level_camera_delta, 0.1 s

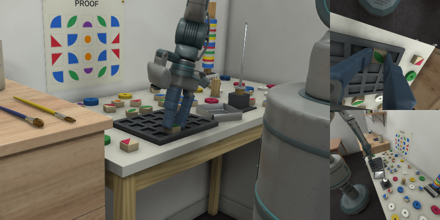R 22 310 945, -20 96 -21, -67 -29 -68, 31. Base. Camera 348, 1 28 96, 100 -4 0

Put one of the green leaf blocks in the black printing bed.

R500502501500500500510
